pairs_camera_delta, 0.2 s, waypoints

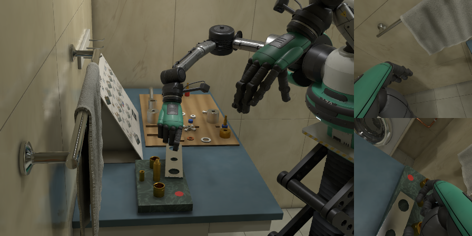R -6 90 1237, -5 92 40, 1 40 -92, 31, tips 16 15 108, 16 79 108, 6 44 72, -10 40 64, -21 40 57. L 169 -36 783, -5 92 39, 89 -14 43, 96, tips 15 12 123, 21 -106 124, 4 -106 125, -13 -107 122, -28 -104 102. Base. Camera 669, 5 -92 -39

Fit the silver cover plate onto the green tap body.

R: position x=+0 y=-8 z=-3 rotation rx=+0.0 ry=+0.1 rz=-0.1 grip=-1 thumb thumb_x=+0 thumb_y=+0 thumb_z=+0 index index_x=+0 index_y=-1 index_z=+0 middle middle_x=+0 middle_y=+0 middle_z=+1 ring ring_x=+0 ring_y=+0 ring_z=+2 little little_x=+0 little_y=+0 little_z=+2 | L: position x=+0 y=+0 z=+0 | base forward=+0 left=+0 turn_left=+0.0
